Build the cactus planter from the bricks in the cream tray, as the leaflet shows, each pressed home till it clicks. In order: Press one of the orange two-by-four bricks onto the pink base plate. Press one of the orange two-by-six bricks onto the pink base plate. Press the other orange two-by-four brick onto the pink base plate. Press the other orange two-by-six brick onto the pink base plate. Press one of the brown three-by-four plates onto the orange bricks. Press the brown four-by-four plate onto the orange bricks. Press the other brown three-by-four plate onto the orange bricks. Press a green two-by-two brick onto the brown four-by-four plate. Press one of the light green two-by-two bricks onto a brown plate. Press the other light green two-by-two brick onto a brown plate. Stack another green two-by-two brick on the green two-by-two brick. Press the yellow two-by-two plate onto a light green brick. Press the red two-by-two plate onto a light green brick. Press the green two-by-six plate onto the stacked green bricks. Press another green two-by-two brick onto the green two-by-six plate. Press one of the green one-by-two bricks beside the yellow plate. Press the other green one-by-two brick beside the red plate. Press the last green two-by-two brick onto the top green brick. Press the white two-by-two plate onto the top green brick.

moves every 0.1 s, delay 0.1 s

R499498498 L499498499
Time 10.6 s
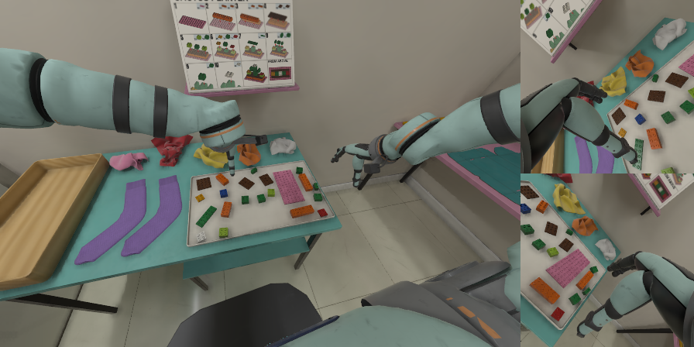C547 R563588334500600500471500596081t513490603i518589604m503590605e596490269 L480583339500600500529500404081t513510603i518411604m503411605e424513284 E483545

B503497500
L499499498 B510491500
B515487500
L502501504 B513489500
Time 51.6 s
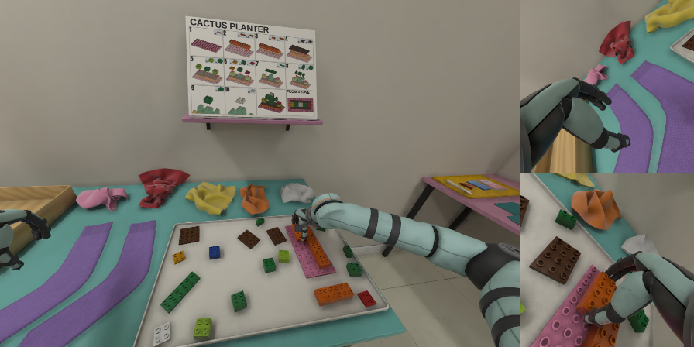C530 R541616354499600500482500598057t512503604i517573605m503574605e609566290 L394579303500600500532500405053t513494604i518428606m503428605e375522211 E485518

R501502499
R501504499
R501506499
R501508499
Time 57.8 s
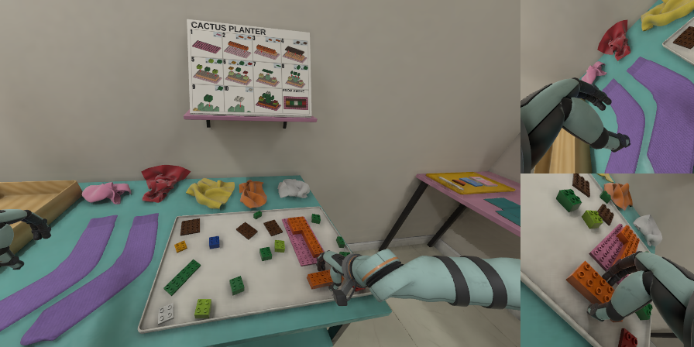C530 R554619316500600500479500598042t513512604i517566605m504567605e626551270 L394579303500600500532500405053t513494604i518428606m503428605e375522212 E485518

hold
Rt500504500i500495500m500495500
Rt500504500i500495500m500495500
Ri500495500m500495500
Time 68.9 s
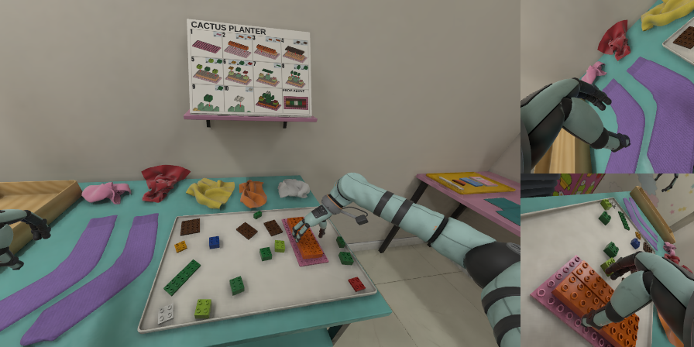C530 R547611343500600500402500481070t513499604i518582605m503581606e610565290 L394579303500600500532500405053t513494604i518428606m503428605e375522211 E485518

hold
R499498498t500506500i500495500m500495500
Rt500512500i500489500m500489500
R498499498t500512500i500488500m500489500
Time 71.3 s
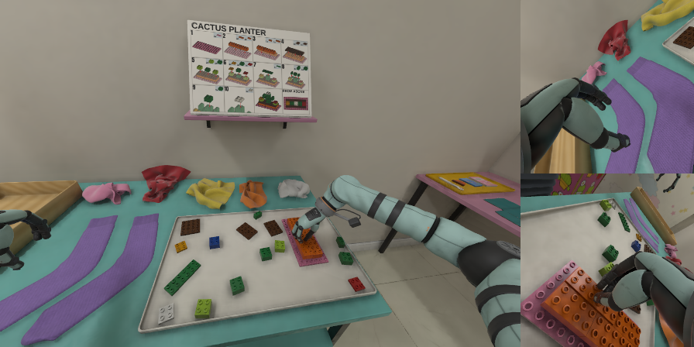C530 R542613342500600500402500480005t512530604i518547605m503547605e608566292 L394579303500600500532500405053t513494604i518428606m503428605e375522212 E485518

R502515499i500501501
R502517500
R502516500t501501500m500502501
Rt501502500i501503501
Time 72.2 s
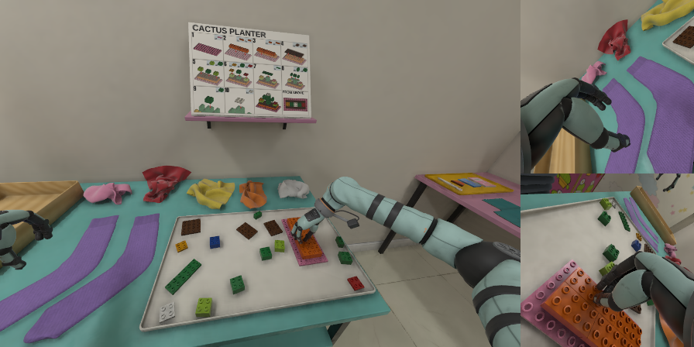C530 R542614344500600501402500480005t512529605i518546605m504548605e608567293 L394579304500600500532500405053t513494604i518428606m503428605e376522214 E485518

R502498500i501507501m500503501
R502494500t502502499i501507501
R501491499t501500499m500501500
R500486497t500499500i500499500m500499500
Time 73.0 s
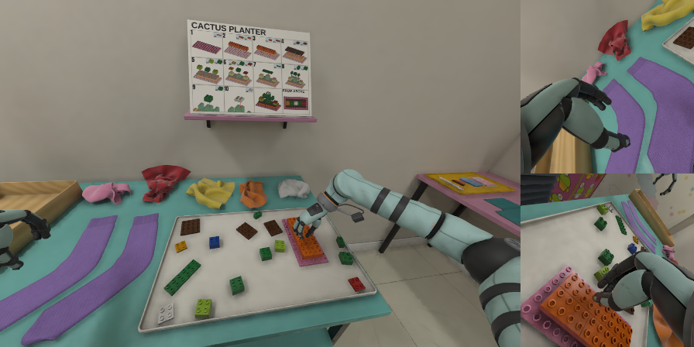C530 R543608342500600500402500480006t513530604i518549605m504549605e609564291 L394578303500600500532500405053t513494604i518428606m503428605e375522211 E485518

R499507499
R500504499
hold
hold
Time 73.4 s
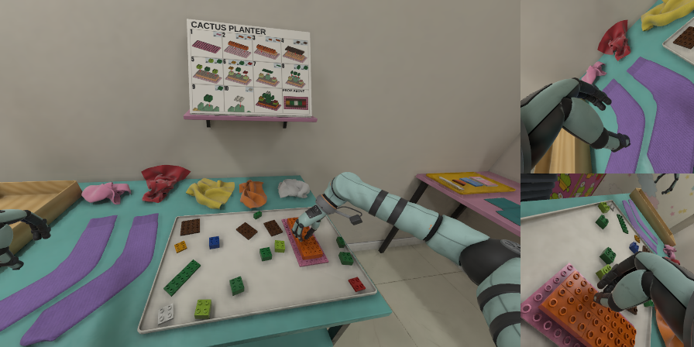C530 R542610342500600500402500480006t513530604i518549605m504549606e608565291 L394578303500600500532500405053t513494604i518428606m503428605e375522211 E485518

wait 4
R500500499
hold
hold
hold
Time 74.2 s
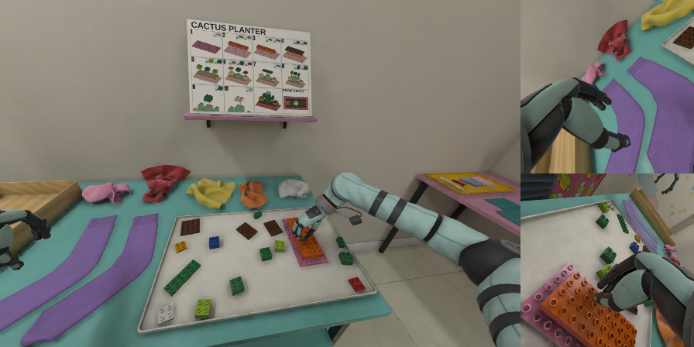C530 R542611342500600500402500480006t513530604i518549605m504549606e608565291 L394579303500600500532500405053t513494604i518428606m503428605e375522211 E485518

Rt500499501i500502501m500500499
Rt500490502i500512502m500494494
Rt500476502i498526502m501486479
Rt500466500i497535499m501488466
Rt500468497i496529496m501494465
Rm501500479
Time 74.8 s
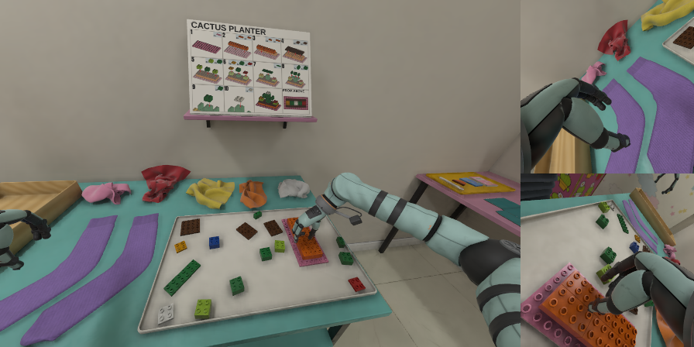C530 R542611342500600500402500480031t513511607i516572608m504536586e608565291 L394579303500600500532500405053t513494604i518428606m503428605e375522211 E485518

hold
Rm500501497
hold
Ri499504499m500501498
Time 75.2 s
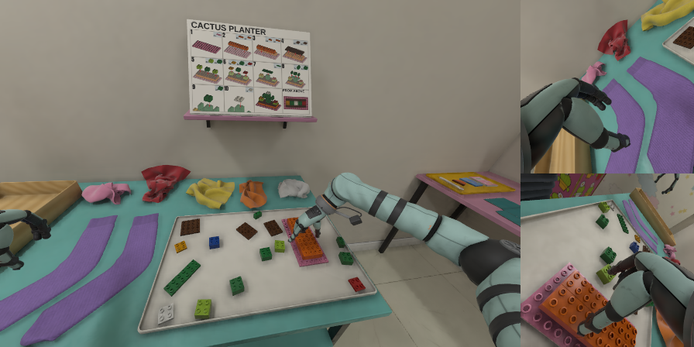C530 R542611342500600500402500480058t513490603i514585605m505536564e608565291 L394579303500600500532500405053t513494604i518428606m503428605e375522211 E485518

hold
Rt500503501i499499500
R498498500500503500500t500509500i500492499
R493498501500508500500t500514495i500486491
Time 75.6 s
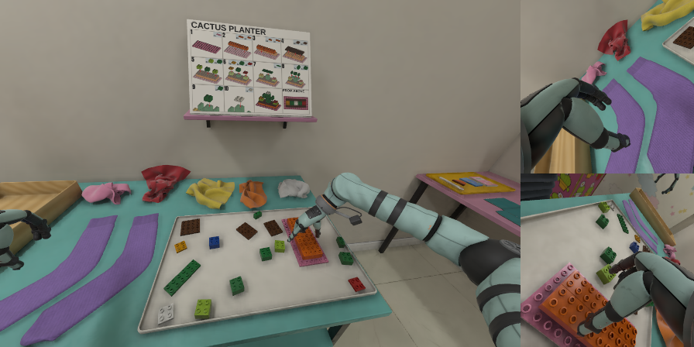C530 R542611342500600500402500481058t513491603i513586605m505537563e608565291 L394579303500600500532500405053t513494604i518428606m503428605e375522211 E485518

R486499504501517500500t500515489i500487488
R479499507501525500500t500512487i500490488
R474498509500531500500t501510491i501490494
R471498510500534501500t501511495i501489497
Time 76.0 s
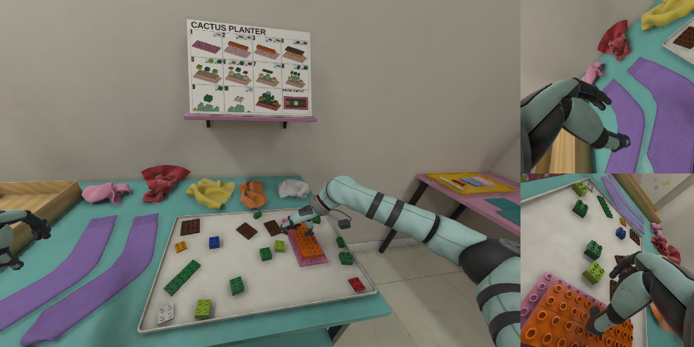C530 R535611345501600500400501510032t513508593i513569593m505537563e608565291 L394579303500600500532500405053t513494604i518428606m503428605e375522211 E485518

R470498510501535501500t501510498i501490499
R470498510501535500500t501511499i501492500
R471498509501535500500t501508500
R470499509501535500500
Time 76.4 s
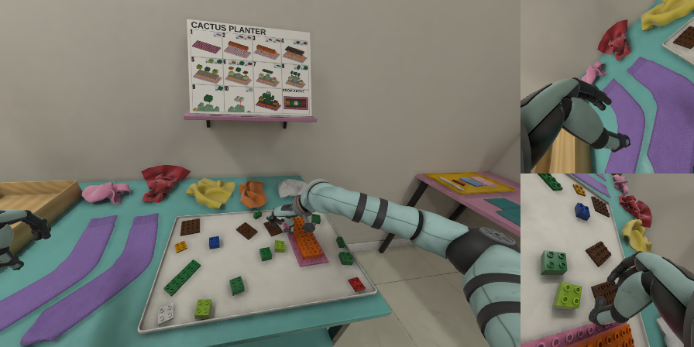C530 R522611349501600499419501558014t514520590i514558592m505537563e603562295 L394579303500600500532500405053t513494604i518428606m503428605e375522211 E485518

R470499510501535500500t499500499i501493497m500500499
R470499511502535500500t499496500i500498500m500499500
R472502511502534500500t500501500i500499500m500499500
R473505509501533500500t500503499i500497499
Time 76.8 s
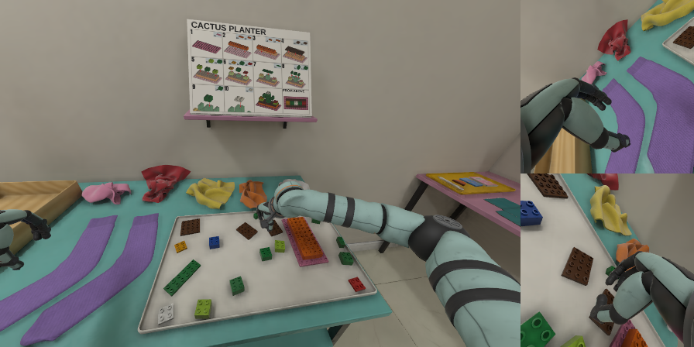C530 R509611354500600499459501591011t514522590i515553591m505536562e590563303 L394579303500600500532500405053t513494604i518428606m503428605e375522211 E485518

R479506507501526500500t500499500i500501500m500501500
R486504504502517500500t500500499i500499500m500501500
R493502502501509500500t501500500i500502501
hold
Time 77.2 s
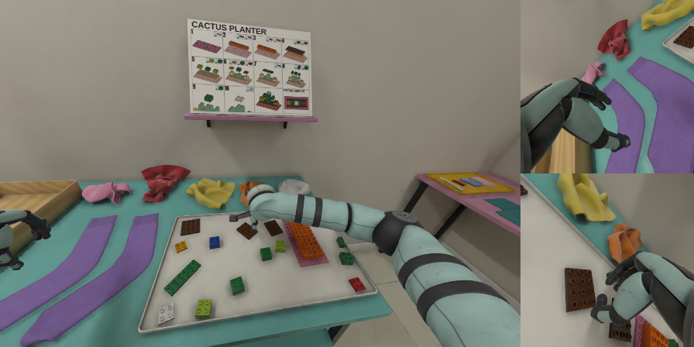C530 R501614357500600500491500600010t514523590i515553591m505537562e575566308 L394579303500600500532500405053t513494604i518428606m503428605e376522211 E485518

hold
hold
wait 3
R502498499
hold
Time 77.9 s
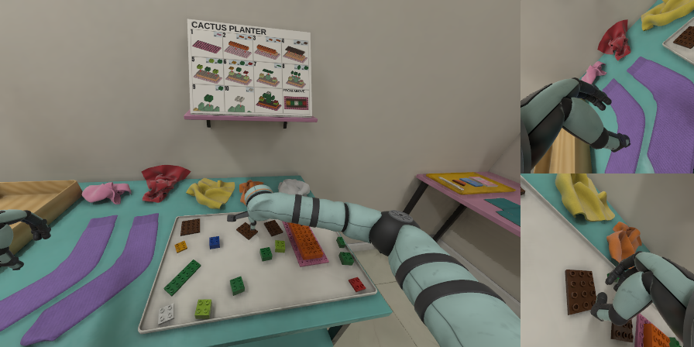C530 R501614357500600500492500600009t515524590i515554591m505537562e574566308 L394579303500600500532500405053t513494604i518428606m503428605e376522211 E485518

hold
R496507496500501500500
R492514494
R494514496
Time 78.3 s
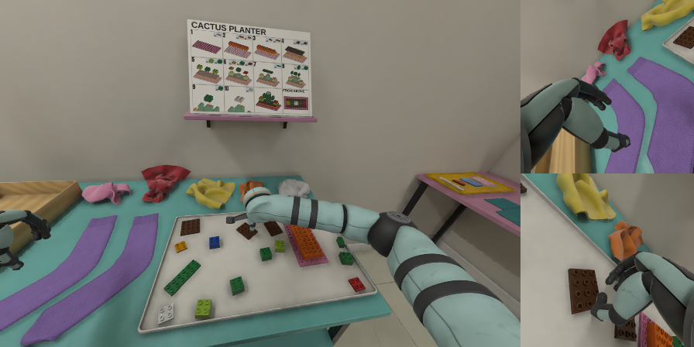C530 R499617357500600500493500600009t515524590i515554591m505537562e573567308 L394579303500600500532500405053t513494604i518428606m503428605e375522211 E485518

R499510498
R501508498
R501507499
R501505499
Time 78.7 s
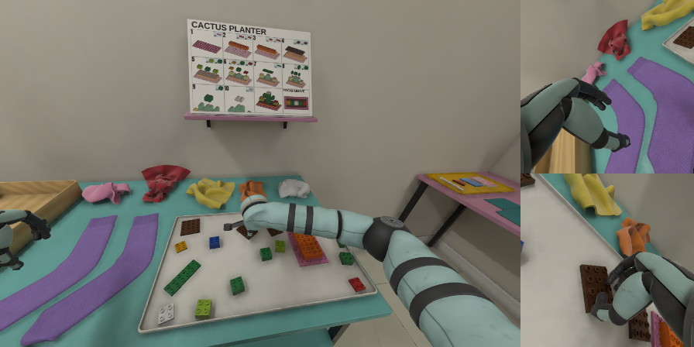C530 R498622356500600500493500600009t515524590i515554591m505537562e571570308 L394579303500600500532500405053t513494604i518428606m503428605e376522211 E485518

R501503499
R501503499t499500501i499501501
hold
hold
hold
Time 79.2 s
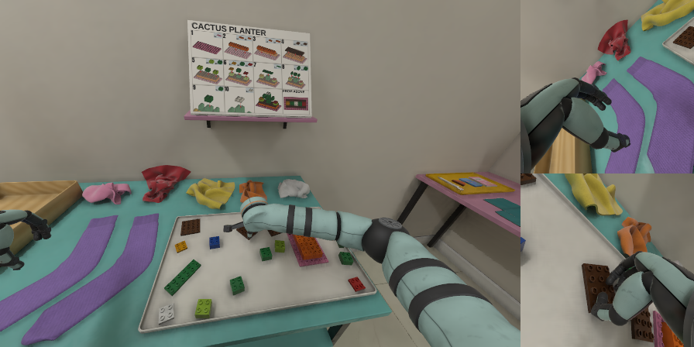C530 R498623356500600500493500600008t515525590i515554591m505537562e571571308 L394579303500600500532500405053t513494604i518428606m503428605e376522212 E485518

Rt500504501i500496501
hold
Ri500496501
Ri500496501
Ri500496501
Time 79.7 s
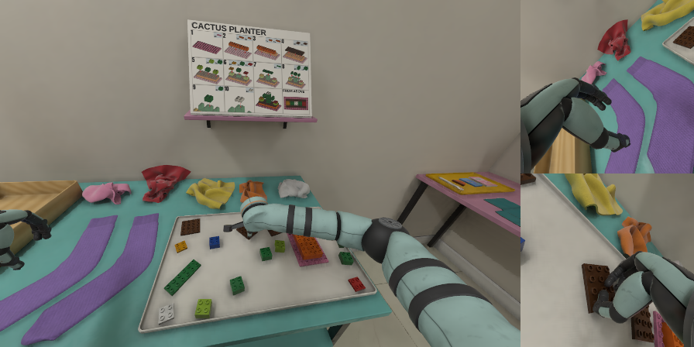C530 R498623356500600500493500600002t515529590i515550591m505537562e571571308 L394579303500600500532500405053t513494604i518428606m503428605e376522212 E485518

Rt500502500i500496500
Rt500503500i500501500
Rt500504500i500501500
Rt500501499i500498499
Rt501502498i501495498m500500498
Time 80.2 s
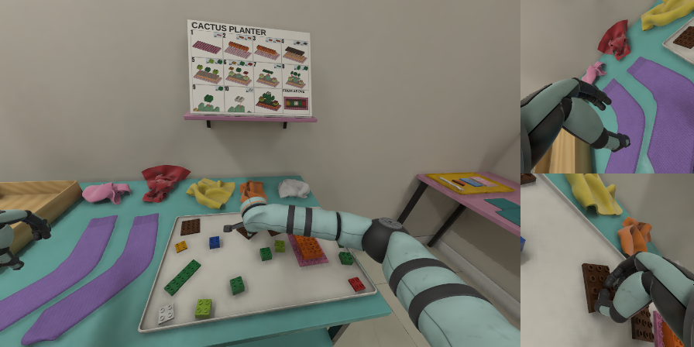C530 R498623356500600500493500600000t514531591i515548591m505537562e571571308 L394579303500600500532500405053t513494604i518428606m503428605e376522212 E485518

Rm500500497
Ri501496499
R501501499t500504499m500500497
R501500499t500504498i500496498m500500497
R501498499t500505498i500495498
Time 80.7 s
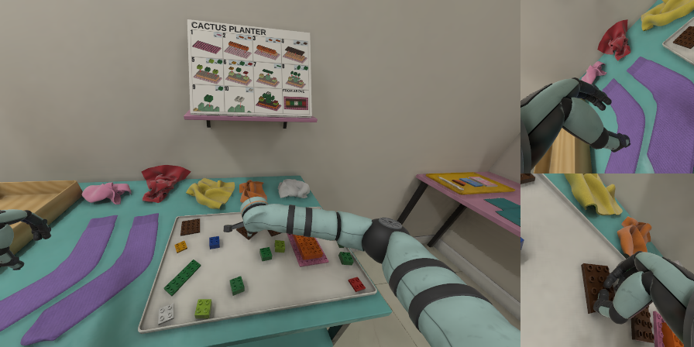C530 R498623356500600500493500600000t515529590i516547591m505537559e571571308 L394579303500600500532500405053t513494604i518428606m503428605e376522211 E485518

R501496499t501506497i501494497m500500497
R501492499e499494502
R502490498e499492502
R502490499t500507497i501493497m500500498
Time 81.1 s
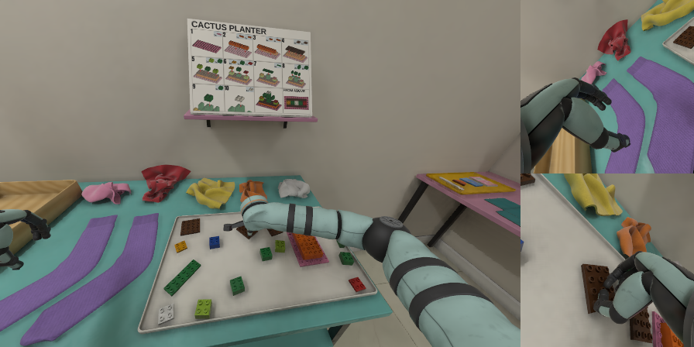C530 R498621356500600500493500600000t515529590i516547591m505537556e571569308 L394578303500600500532500405053t513494604i518428606m503428605e376522211 E485518

R502491499500499500500
R510490501500495500500
R522485504500488500500m500501498
R536483506500481500500t501506497i501494497
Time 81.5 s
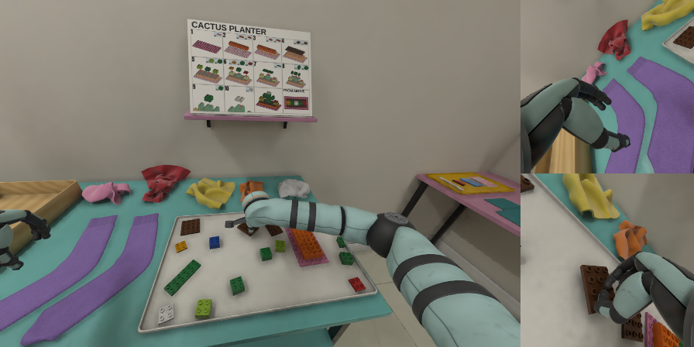C530 R500618356500600500490500599000t514529591i515547592m506537554e574567308 L394579303500600500532500405053t513494604i518428606m503428605e376522211 E485518

R548482509500475500500i501495497
R555484510499471500500
R557489510499469500500t501507496i501494496
R555495511500470501500
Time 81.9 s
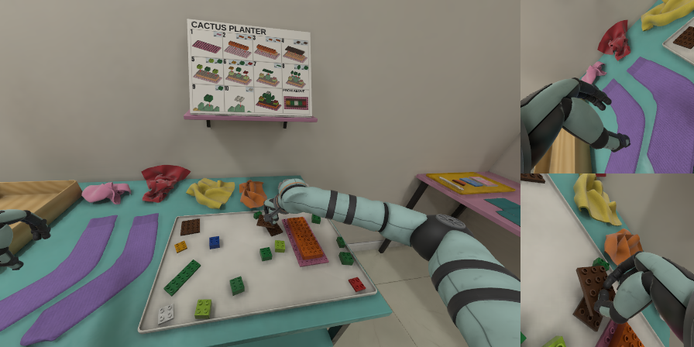C530 R519611360501600500456501590000t514530591i516546592m506538553e594562302 L394579303500600500532500405053t513494604i518428606m503428605e375522211 E485518

R553500511500471501500
R544503509500476500500
R530504506500484500500
R516503503500491500500
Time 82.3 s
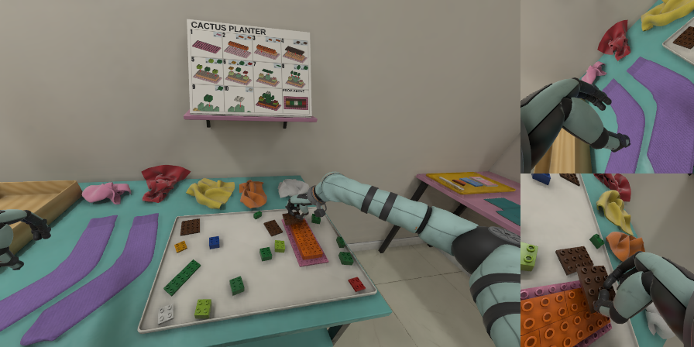C530 R541611365500600500423500564000t514530590i516546592m506538552e605561294 L394579303500600500532500405053t513494604i518428606m503428605e375522211 E485518

R506501500500496500500
R501499499
hold
hold
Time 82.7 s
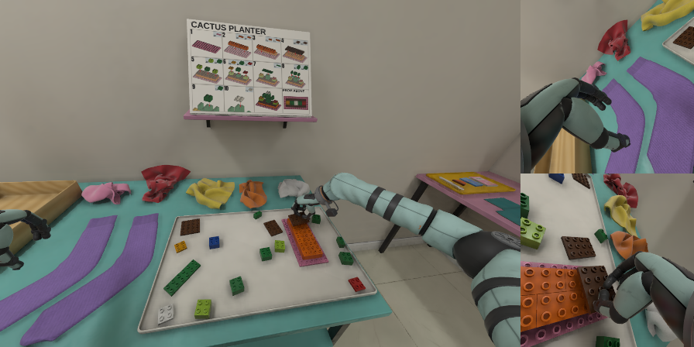C530 R545612366500600500418500557000t514530590i516546592m506538552e606562293 L394579303500600500532500405053t513494604i518428606m503428605e375522211 E485518

hold
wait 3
R501500500494504507500
R502502501488507513500
R502502501491505509500
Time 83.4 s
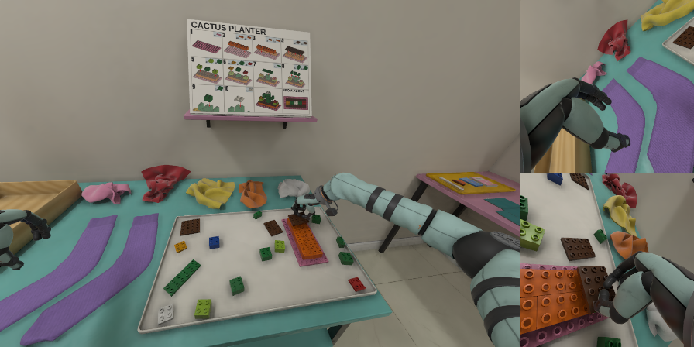C530 R545612366496600496419499559000t514530590i515546592m506538552e606563293 L394579303500600500532500405053t513494604i518428606m503428605e375522211 E485518

R501501500
R500501499
R500501498500500500500
R500501498
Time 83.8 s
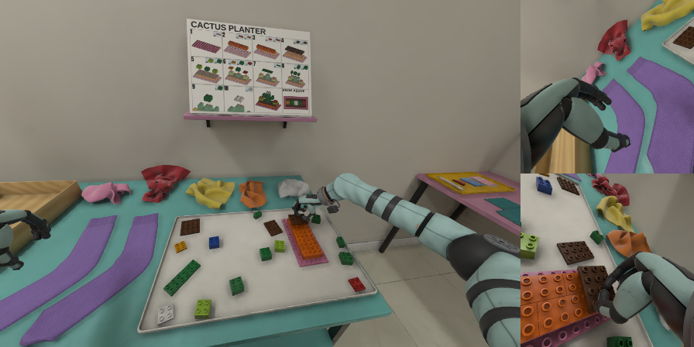C530 R545613366487599489422497563000t514530590i515546592m506538552e605565294 L394579303500600500532500405053t513494604i518428606m503428605e375522211 E485518

R500501499
hold
hold
hold
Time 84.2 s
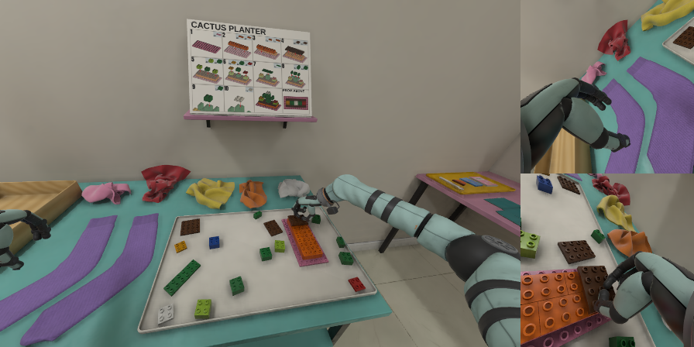C530 R545614366487599488422497563000t514530590i515546592m506538552e605566294 L394579303500600500532500405053t513494604i518428606m503428605e375522211 E485518

R501499499500499500500
hold
R501499499500499500500
hold
R500499499
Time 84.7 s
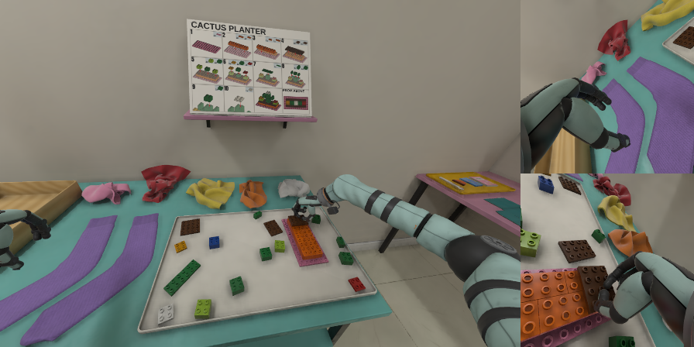C530 R545615366487598488422497562000t514530590i515546592m506538552e605566294 L394579303500600500532500405053t513494604i518428606m503428605e375522211 E485518

R500500499
hold
R501499498
hold
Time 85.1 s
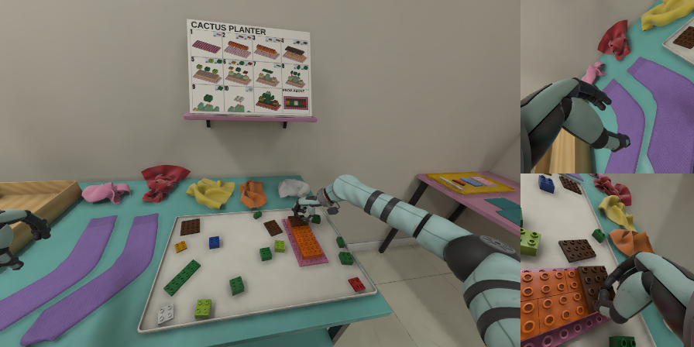C530 R545615366487598488421497562000t514530590i515547592m506538552e604566294 L394579303500600500532500405053t513494604i518428606m503428605e375522211 E485518

R501499499
R501500500
hold
R500500500
hold
R499500499
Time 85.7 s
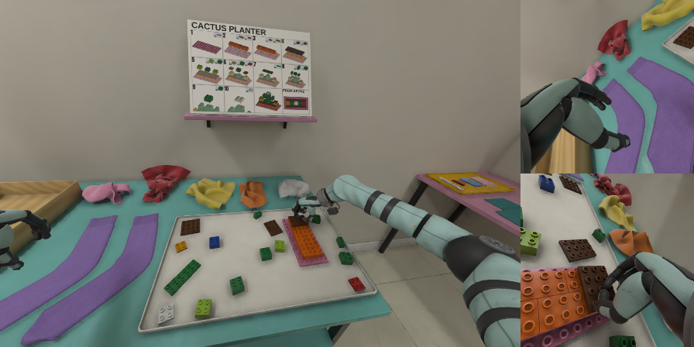C530 R545615366488599488421497562000t515530590i516546591m506538552e604567294 L394579303500600500532500405053t513494604i518428606m503428605e375522212 E485518

hold
R500500498
R500501498
R500502499
R500504499
R500507499500499500500
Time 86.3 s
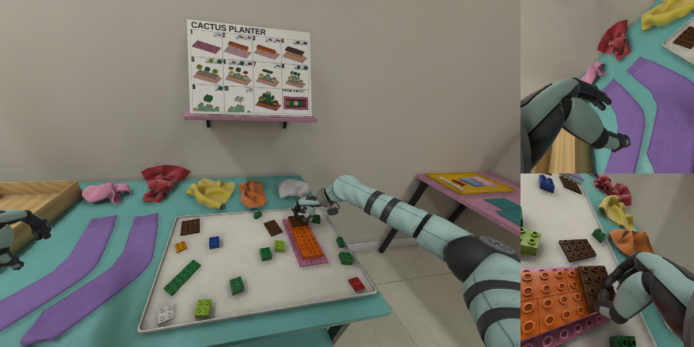C530 R545615366487599488421497562000t515530590i516546591m506538552e604567294 L394579303500600500532500405053t513494604i518428606m503428605e375522212 E485518

R500510499
R500510499
hold
hold
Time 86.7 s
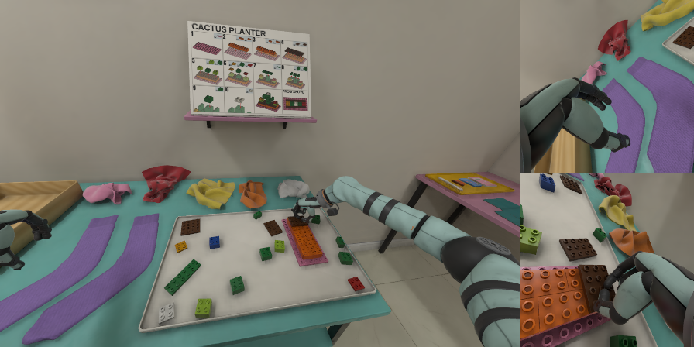C530 R545616367487599489421497561000t515529589i516547591m506538552e604568295 L394579303500600500532500405053t513494604i518428606m503428605e375522213 E485518

R500503499t500504499i500497499
R500498499t500501500i500500501
R500496499t500499500i500501500
R500494498501500499500t500498500i500502500
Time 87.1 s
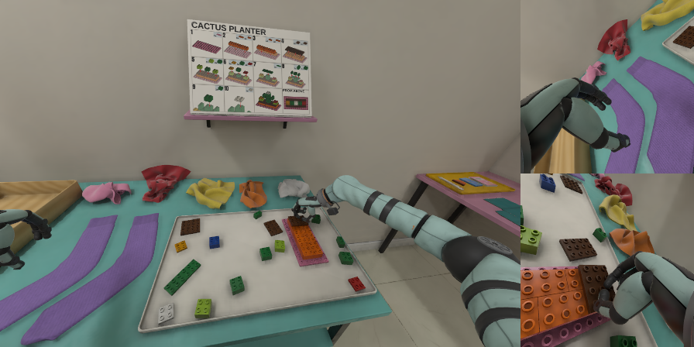C530 R545616366488598488421498561000t515529589i516547591m506538552e604567294 L394579303500600500532500405053t513494604i518428606m503428605e375522212 E485518

R498492497507500493500i500503500
R496492496512500488500i499504500m500499503
R494495496509500491500t500499501m500499506
R495499496m500498506
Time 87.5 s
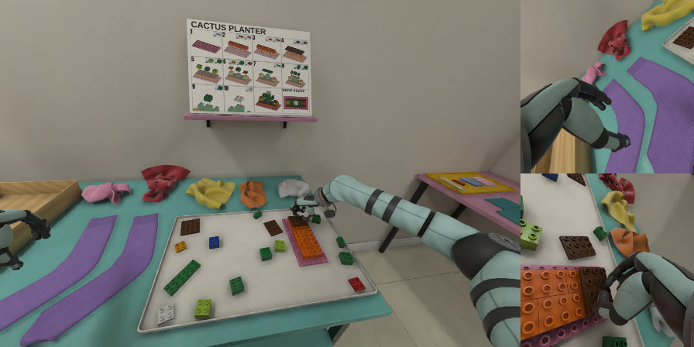C530 R544614366499600499421500561003t515528589i515550591m506537554e606564293 L394578303500600500532500405053t513494604i518428606m503428605e375522211 E485518

R497504498i500501501m500499506
R499507499m500500504
R500507499m500500502
R501509498m500500502
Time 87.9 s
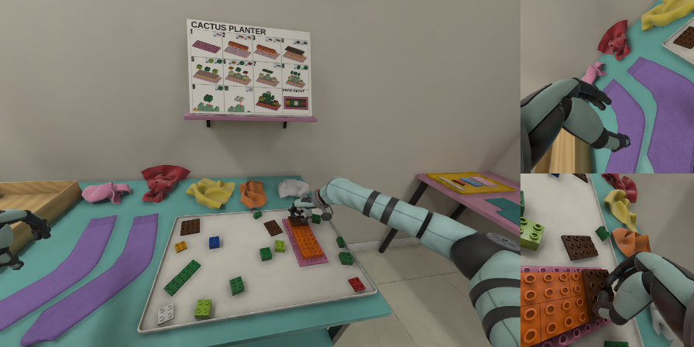C530 R543615365500600500421500561004t515527590i515551591m506536561e606564293 L394579303500600500532500405053t513494604i518428606m503428605e375522211 E485518

R501513498i500501501m500500501
R501516499e497505502
R501517499
R501517499499500499500t500502501i500497500
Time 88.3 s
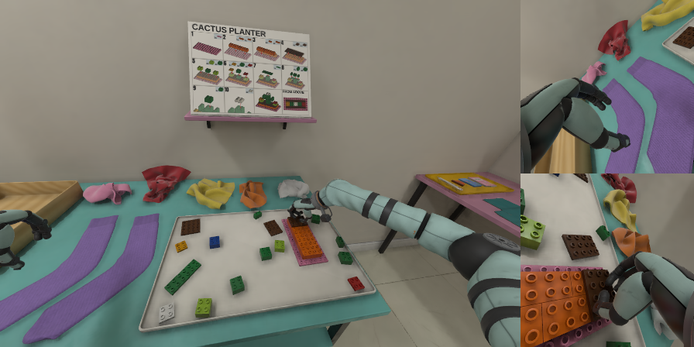C530 R543616367499600501421499561004t514527588i515552590m506536562e605564295 L394579303500600500532500405053t513494604i518428606m503428605e376522213 E485518

R501517499t501507499i501494499m500500498
Ri501494499m500500497
R502516498t501503501i500497501
Rm500500498
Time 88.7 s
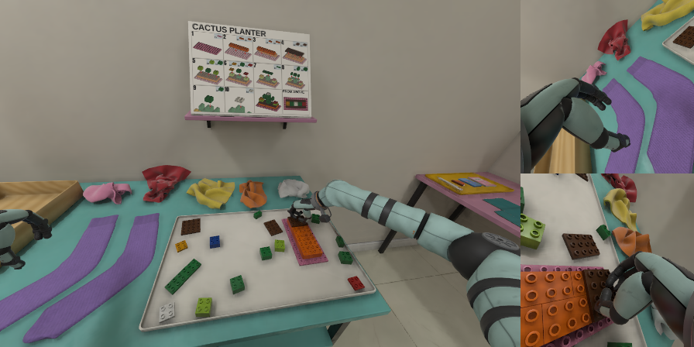C530 R543617367500600501421499562000t514532585i516548587m506536560e605565295 L394579304500600500532500405053t513494604i518428606m503428605e376522213 E485518

R503513498i499501504m500500498
R503506498t500497504i499502504m499500500
R503498498t500493505i499505505m500500502
R502495498t500491505i498507505m500501503
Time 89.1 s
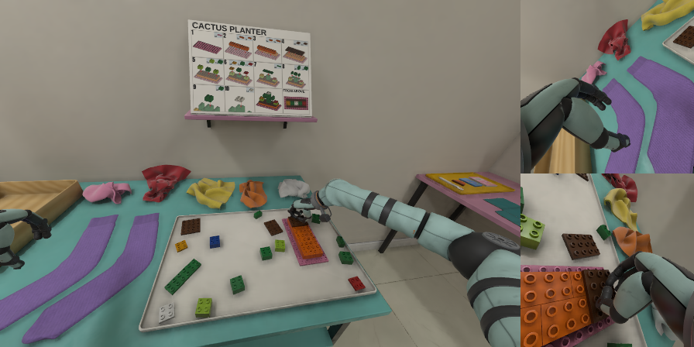C530 R543616366500600500421500561000t515533586i516547587m505536558e605564295 L394579303500600500532500405053t513494604i518428606m503428605e376522212 E485518

R502492498t500491504m500501503
R498488497t500493503i499506503m500500502
R491485497t500498501m500500502
R478489498500499500500i500501500
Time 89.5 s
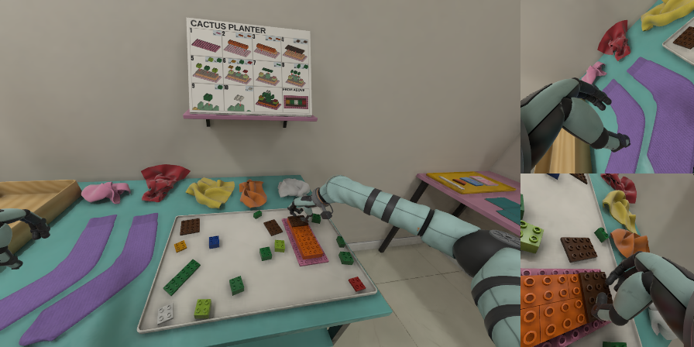C530 R542613365500600500421500561009t515524591i515555592m505537561e606562293 L394578303500600500532500405053t513494604i518428606m503428605e375522211 E485518

R464495498500498500500i500499499
R450498497500497500500
R441499496500497500500i500499500
R438499496500497500500
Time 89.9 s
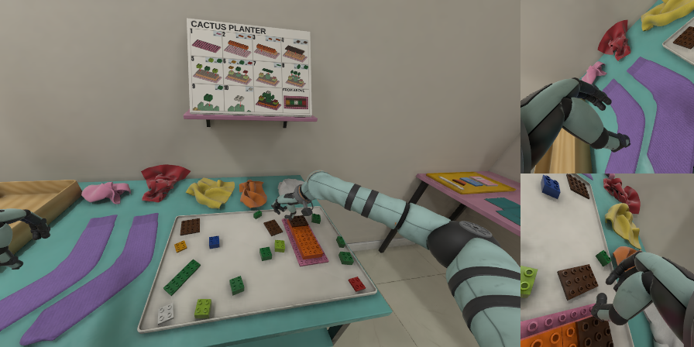C530 R524611364500600500419500559009t514524591i515555591m505537562e598563299 L394578303500600500532500405053t513494604i518428606m503428605e375522211 E485518

R438498496501497501500
R438498496501497501500
R438498496
R438499495500498500500e445500509
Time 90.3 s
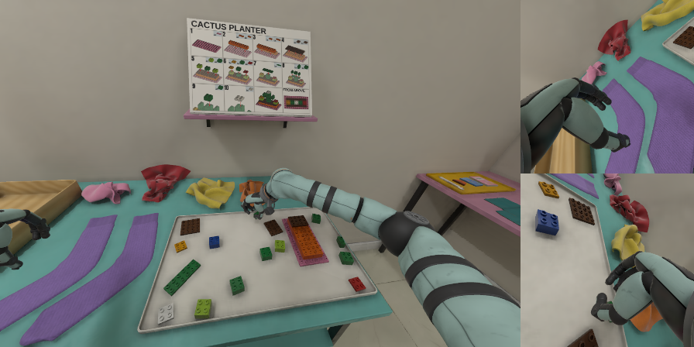C530 R497611363500600500417500555009t514524591i515554592m505537562e579565307 L394578303500600500532500405053t513494604i518428606m503428605e375522211 E485518

R438499496501497500500e441499505
R438498496501497501500e438500500
R439499496501497501500e435501495
R443502496501497501500e432500488
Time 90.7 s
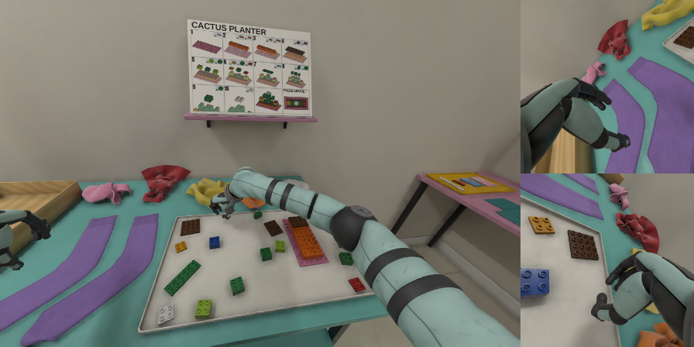C530 R469611362500600499414501551009t514524591i515554592m505537562e554565310 L394579303500600500532500405053t513494604i518428606m503428605e376522211 E485518

R449505497501498501500e431500480
R463504497e442498478
R479504497501499500500e457498480
R492501498e475499487
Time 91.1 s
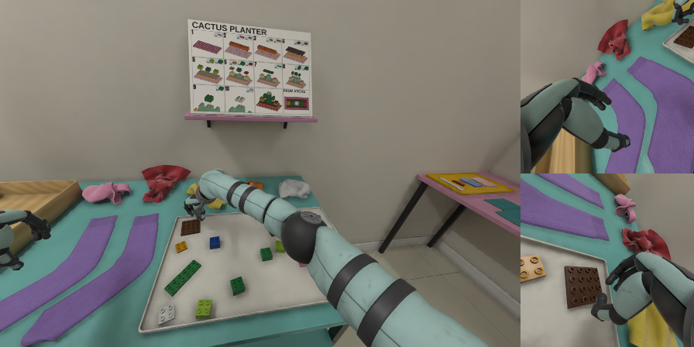C530 R450614361500600499413501549009t514524591i515554592m505537562e527564303 L394579303500600500532500405053t513494604i518428606m503428605e376522211 E485518

Re490500495
hold
R503499499
hold
